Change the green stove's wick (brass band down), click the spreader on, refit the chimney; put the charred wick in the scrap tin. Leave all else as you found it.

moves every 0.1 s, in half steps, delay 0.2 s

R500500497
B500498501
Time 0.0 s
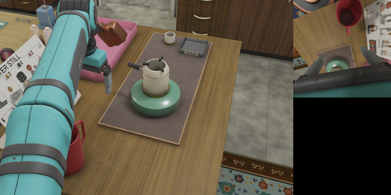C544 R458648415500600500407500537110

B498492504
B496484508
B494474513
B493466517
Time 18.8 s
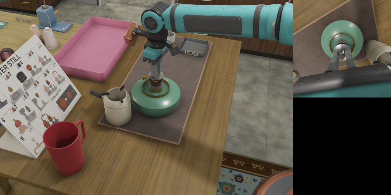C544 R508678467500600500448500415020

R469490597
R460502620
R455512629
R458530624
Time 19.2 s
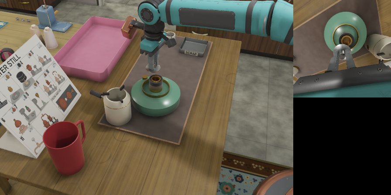C544 R504675477500600500448500415020

R461554614
R473586586
R482612557
R493624527
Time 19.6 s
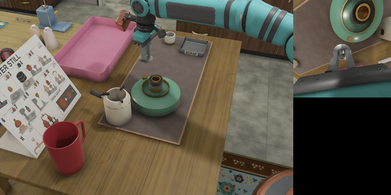C544 R497680497500600499448500415020

R497620510
R501596502
R503566498
R503542498
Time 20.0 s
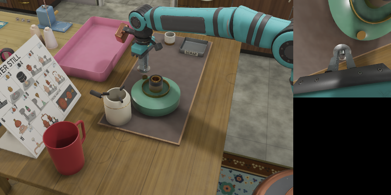C544 R495699503500600500448500415020

R503528498
R503518500
hold
hold
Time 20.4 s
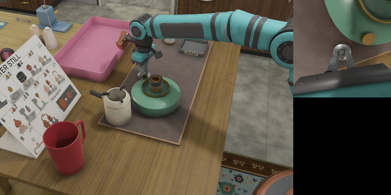C544 R496707502500600500448500415020

R503504500500500500522
hold
hold
hold
R502496499
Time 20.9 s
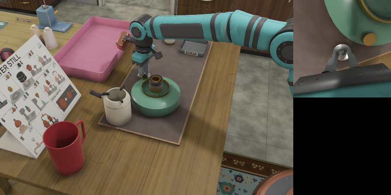C544 R496708503500600500448500415041

R502482499
R502462499
R503428500
R503400498
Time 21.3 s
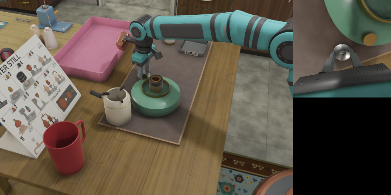C544 R496707503500600500448500415042

R507382490
R511378475
R522396445
R531422416
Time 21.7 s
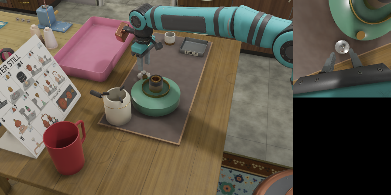C544 R496694502500600500448500415042

R541456392
R545482381500500500526
R547498380
R545502384
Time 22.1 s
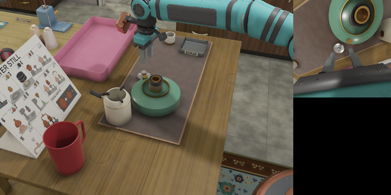C544 R499679491500600500448500415042

R539502403
R530502429
R518502460
R509502481
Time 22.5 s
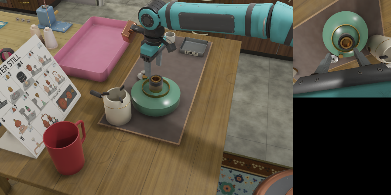C544 R506679472500600500448500415068

hold
R503500498
hold
hold
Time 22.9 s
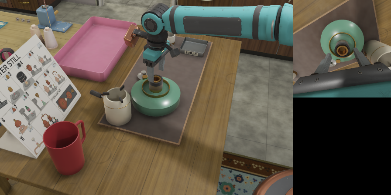C544 R508679467500600500448500415068

R503516500
R502534499
R502554499
R502564499
R503566500
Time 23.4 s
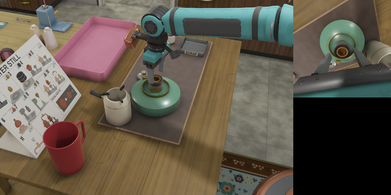C544 R508682467500600500448500415068

R503562500
R503548500
R502536499
R502520499
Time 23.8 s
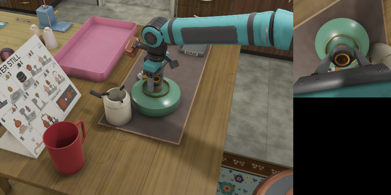C544 R508692467500600500448500415068

hold
hold
R503500500501500502480
hold
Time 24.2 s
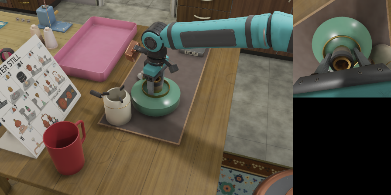C544 R508696467500600500448500415068

hold
hold
R502498499500502500500
R502492499500516500500
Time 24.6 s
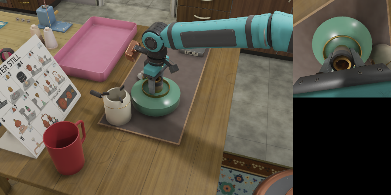C544 R508696467500600500448500415050

R502482499500530500500
R503470498500544500500
R503460498500548500497
R503456498500550500500
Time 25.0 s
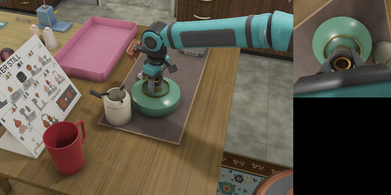C544 R508695467500600500440500420051

R503454500500550500500
R503454500500550500500
R501456502500550500500
R502458499500550500500
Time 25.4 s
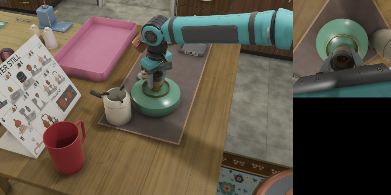C544 R508689467500600500421500439051

R503462500501546502500
R503472500501534502500
hold
hold
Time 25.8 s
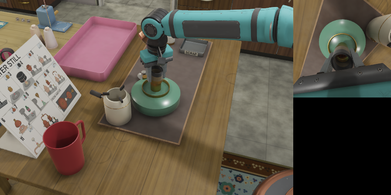C544 R508683467500600500407500463048

hold
hold
R503500500500500500490
R503500500500500500490
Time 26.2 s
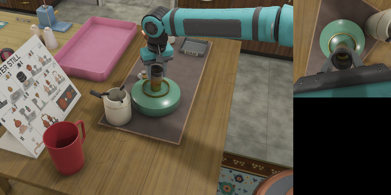C544 R508682467500600500405500468048

R504502499500500500490
R503508500500500500490
R502502499500500500471
hold
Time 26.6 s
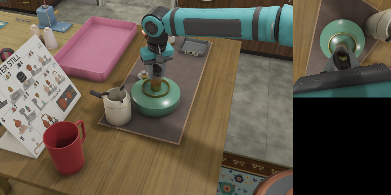C544 R508682467500600500405500468028

hold
hold
hold
hold
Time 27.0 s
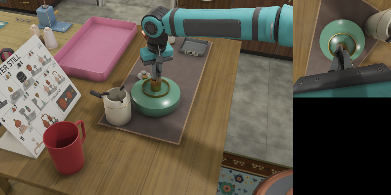C544 R508682467500600500405500468010

R505482506
R511468519
R529466551500498500500
R548476584
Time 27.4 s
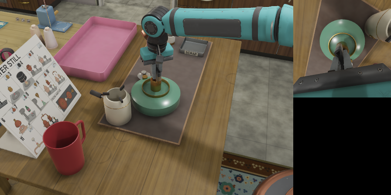C544 R508681467500600500405500468010

R561490612500496500500
R566496623
R568500626
R568500626500498500500
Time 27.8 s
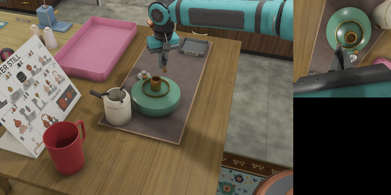C544 R515677480500600500406500467010

R570500627
R570500627500498500500
R570500627502498499500
R570500625502496499500
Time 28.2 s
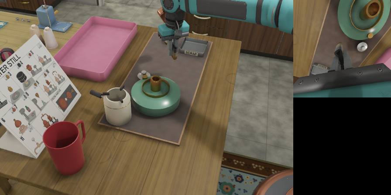C544 R526677501500600499406499466010

R568502626
R568504626
R568506626501498502500
R568514626
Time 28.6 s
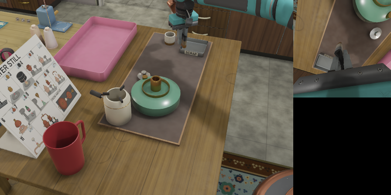C544 R537677521500600500407500464010

R566524623502496499500
R564540619502496499500
R558562608
R551584594500496500500
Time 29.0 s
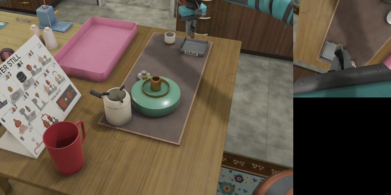C544 R548679542500600500407499463010

R538606566
R524622540502496499500
R510614517
R504596505
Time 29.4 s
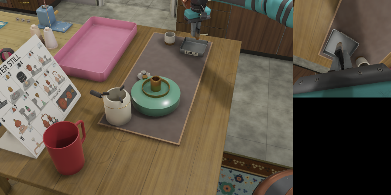C544 R556693557500600499408499461010

R500568500
R500548497
R500528497
hold
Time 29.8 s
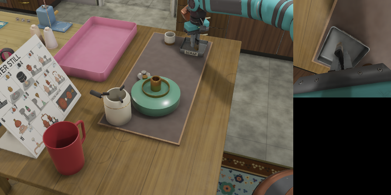C544 R557708558500600500408500460010

hold
hold
R500500497
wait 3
R500500500500500500540
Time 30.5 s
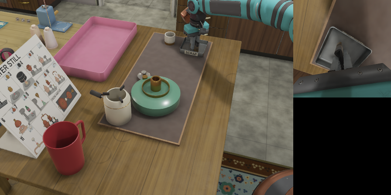C544 R557710558500600500408500460010

R500500500500500500540
R500500500500500500540
R500500497500500500521
hold
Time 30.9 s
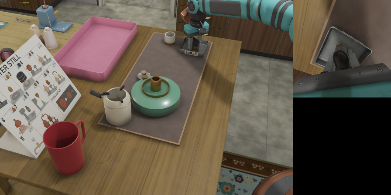C544 R557710558500600500408500460046

hold
R500494497
R502478499
R498450501
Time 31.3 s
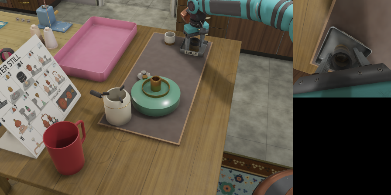C544 R557710558500600500408500460067

R490418507
R471406518501496502500
R440426540501494502500
R414462562500490500500
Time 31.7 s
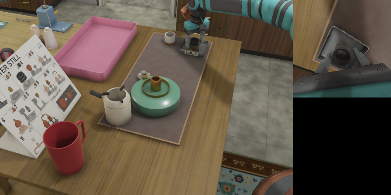C544 R557704558500600500408500460067

R395494576500488500500
R396506575500488500460
R414508559500492500460
R440504540500494500466
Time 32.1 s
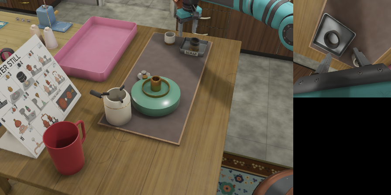C544 R545694567500600500410500456067

R469504522
R487502509
hold
hold
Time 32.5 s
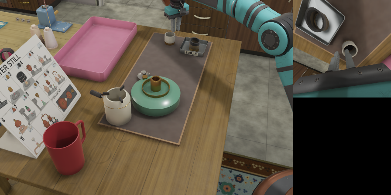C544 R534695575500600500412500452018

hold
hold
R500500497
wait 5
R500500497
hold
hold
R497512500
R497526502
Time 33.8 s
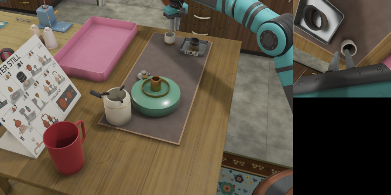C544 R533695576500600500412500452018

R495536504
R498536501
R499524498
R500512497
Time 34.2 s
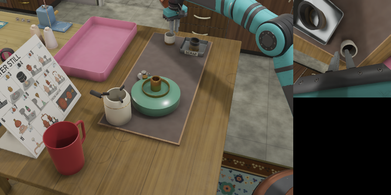C544 R532699576500600500412500452018

hold
R502500499500500500497
R502500499
hold
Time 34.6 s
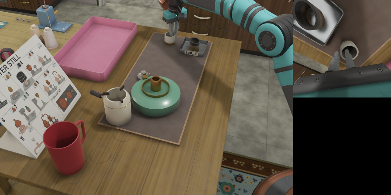C544 R532702576500600500412500452018

R500500497500500500497
hold
R500500497500500500497
hold
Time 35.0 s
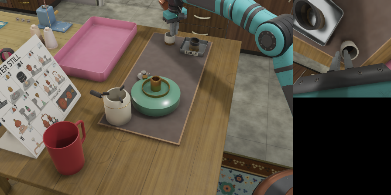C544 R532702576500600500412500452012

R502500499501500502497
hold
hold
R500498497
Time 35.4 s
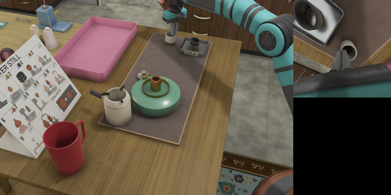C544 R532702576500600500412500452005

R500480497500498500500
R500458497500496497507
R500420497500492497500
R499390496503488498500
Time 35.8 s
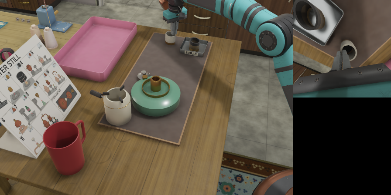C544 R532700576500600500413500452005

R497370482503484498500
R494366465505482496500
R489380437504482495500
R485400410504482495500
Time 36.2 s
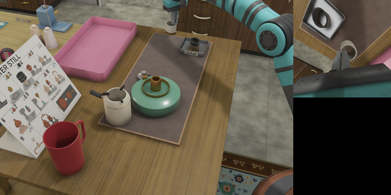C544 R532683575501600501416502446005

R480430386504482495500
R475458370505482496500
R474482361503482498500
R472494358503484498500
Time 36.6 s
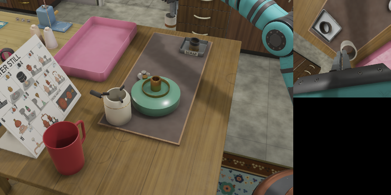C544 R529667561504600504422505437005

R473498357503486498500
R472500358503486498500
R473500357502486496500
R473500359502484496500
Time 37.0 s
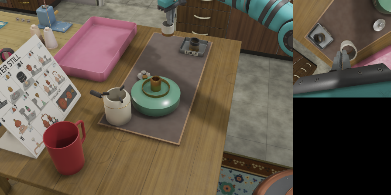C544 R524666539505600507428508431005

R473500359502486496500
R473498359502484499500
R474498358502486499500
R474498358502486499500
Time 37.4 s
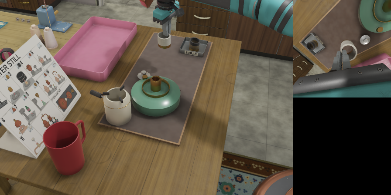C544 R519666516507599509435511425005

R473500357503486498500
R473502359502486496500
R474502361502486496500
R476506367500488497500
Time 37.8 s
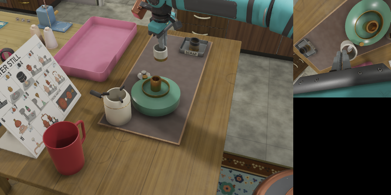C544 R514666493507599511441513420005

R480512394502488499500
R487520423
R495518459500494500500
hold
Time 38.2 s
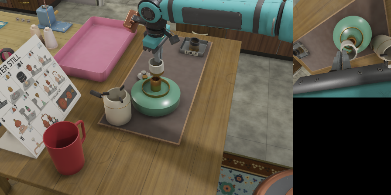C544 R510667473508599514447516416005

hold
R502500499
hold
hold
R503508500
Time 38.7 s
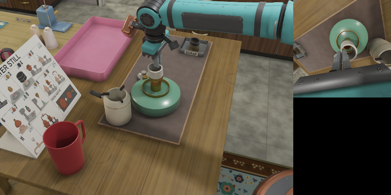C544 R509669469508599513449516415005

R503514500
R503520500
R504518502498500501500
R505512504497500502500
R507506507495500504500
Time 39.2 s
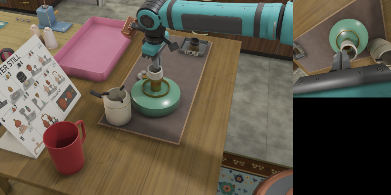C544 R509671469508599513449516415005

R507504507494500505500
R506506508492500506500
R506512508487500507500
R506516508484500509500
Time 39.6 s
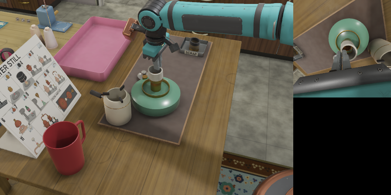C544 R510672470507599511449513415005

R507522507484500509500
R506526505487500509500
R504534502492500506507
R502536499
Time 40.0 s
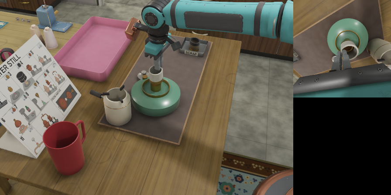C544 R510674472502600504448505415005

R502536499
R503534498
R503526498
hold
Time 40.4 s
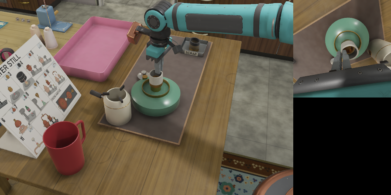C544 R510680472500600501448501414005

hold
hold
R502500499
hold
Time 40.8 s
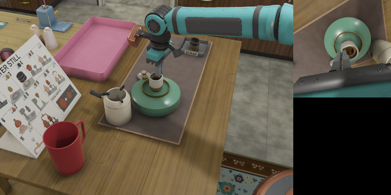C544 R511683472500600501448500414005

hold
hold
R502500499500500500510
R502500499500500500508
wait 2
R503498500
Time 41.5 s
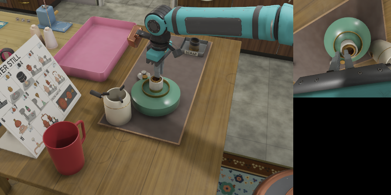C544 R510683472500600501448500414013

R502486503
R497472510
R482466537
R464474570
